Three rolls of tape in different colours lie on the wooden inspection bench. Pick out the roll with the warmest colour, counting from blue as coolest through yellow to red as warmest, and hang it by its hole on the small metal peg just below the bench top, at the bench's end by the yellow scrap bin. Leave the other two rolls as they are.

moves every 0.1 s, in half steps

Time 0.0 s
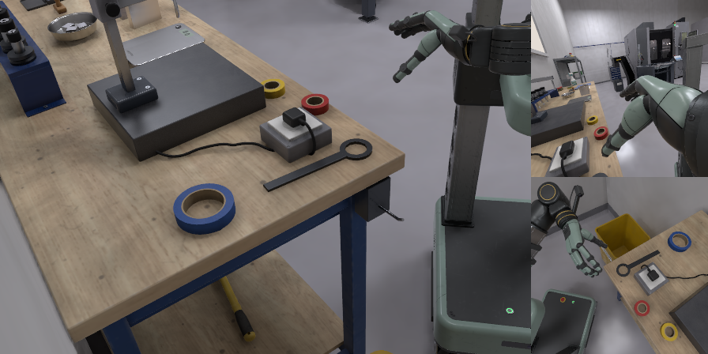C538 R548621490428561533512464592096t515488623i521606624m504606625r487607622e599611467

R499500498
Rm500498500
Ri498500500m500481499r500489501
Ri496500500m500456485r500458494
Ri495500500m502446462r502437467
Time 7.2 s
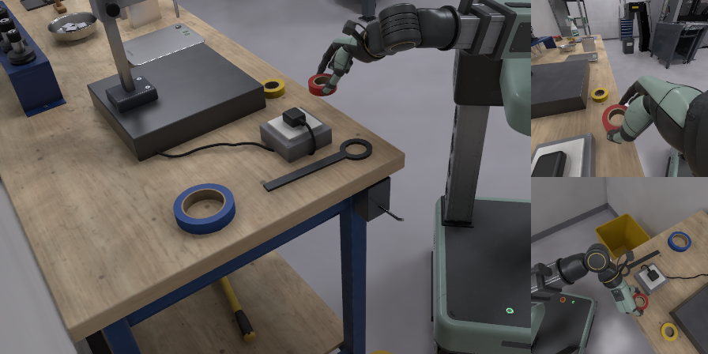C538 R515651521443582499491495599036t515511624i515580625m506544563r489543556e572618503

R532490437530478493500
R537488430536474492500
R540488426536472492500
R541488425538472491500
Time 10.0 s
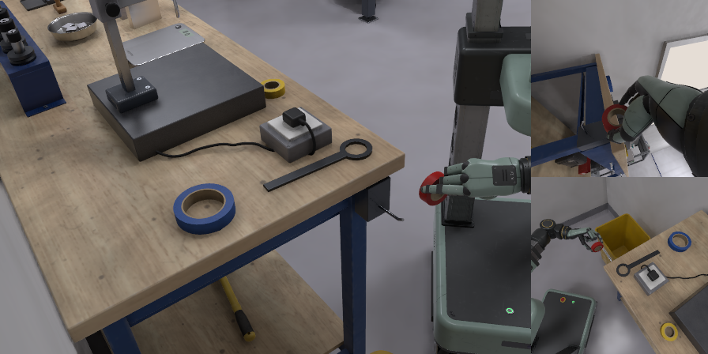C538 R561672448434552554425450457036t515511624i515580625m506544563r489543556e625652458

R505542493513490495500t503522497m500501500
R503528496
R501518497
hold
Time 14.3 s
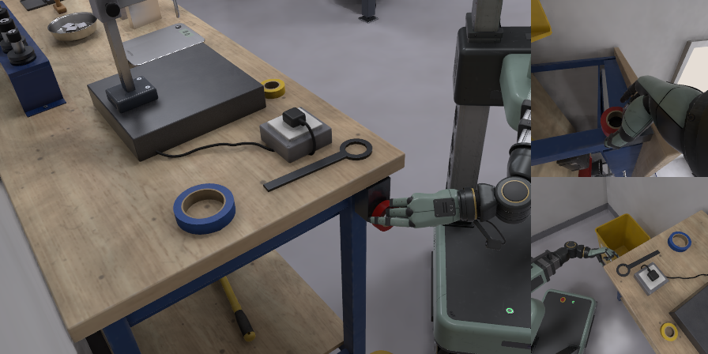C538 R542697459433551554425456450054t515500624i515593625m506543574r490540566e610671467

R550464455
R556460444
R559462441
R555466443
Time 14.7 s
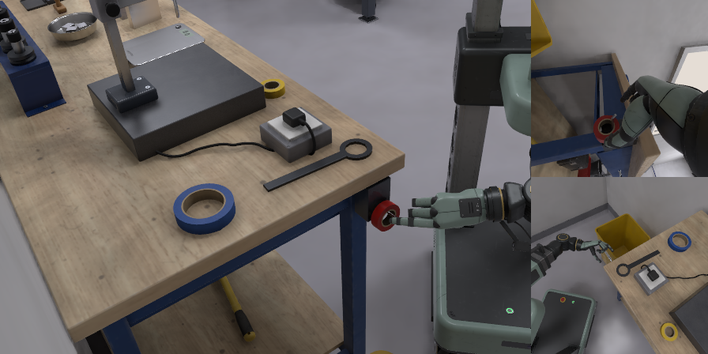C538 R552690450433551554425455450054t515500624i515593625m506543574r490540566e617666460

R549472451
R537476459
R530484468
R518490479
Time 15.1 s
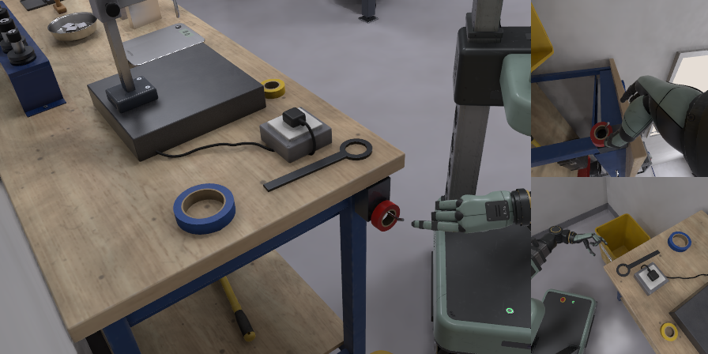C538 R560686443433551555425456450054t515500624i515593625m506543574r490540566e623663454

hold
hold
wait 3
R498500501
hold
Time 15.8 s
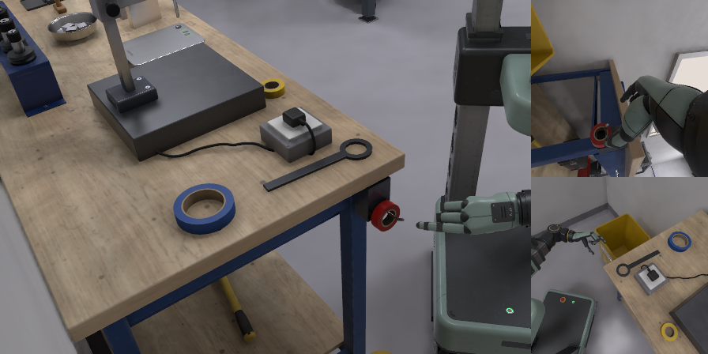C538 R561686442433551555425456450054t515500624i515593625m506543574r490540566e624663453

hold
hold
hold
hold
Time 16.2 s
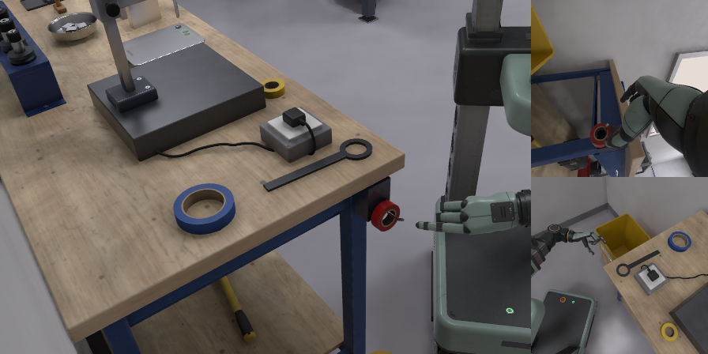C538 R561686442433551555425456450054t515500624i515593625m506543574r490540566e624663453

hold
hold
hold
hold
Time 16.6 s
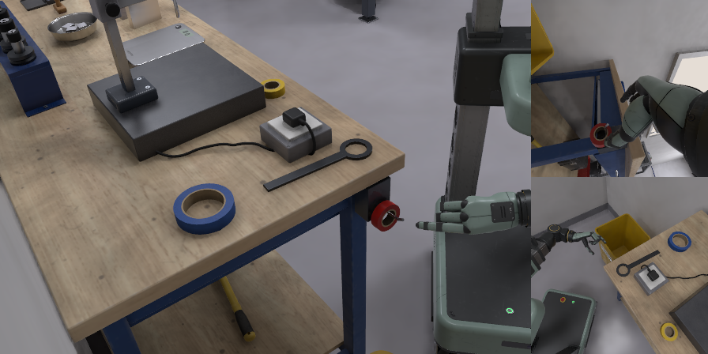C538 R561686442433551555425456450054t515500624i515593625m506543574r490540566e624663453

done
